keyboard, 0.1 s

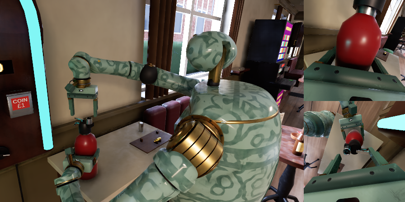R -266 334 775, 0 100 2, -100 0 -2, 84. L -266 524 783, 2 0 100, 100 0 -2, 93. Base. Camera 647, 2 32 95, 100 -6 0

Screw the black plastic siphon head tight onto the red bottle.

R> r1 q12 l1 L> x10
